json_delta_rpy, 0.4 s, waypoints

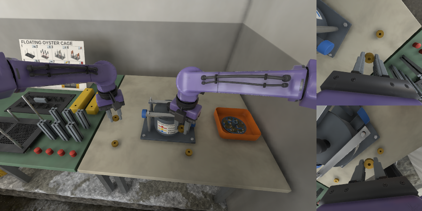R 475 -85 128, 0 0 -100, -54 -84 0, 27. L 546 190 108, -1 1 -100, -38 93 1, 27. Base. Camera 134 1 556, 74 1 -68, 1 -100 0

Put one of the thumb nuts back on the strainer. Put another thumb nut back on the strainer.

{"right": {"position": {"x": 54.5, "y": -37.3, "z": 62.0}, "rotation": {"roll": 0.1, "pitch": 0.1, "yaw": 53.4}, "grip": 0.00}, "left": {"position": {"x": 51.1, "y": -89.4, "z": 50.0}, "rotation": {"roll": -0.5, "pitch": -0.4, "yaw": 48.9}, "grip": 0.01}}
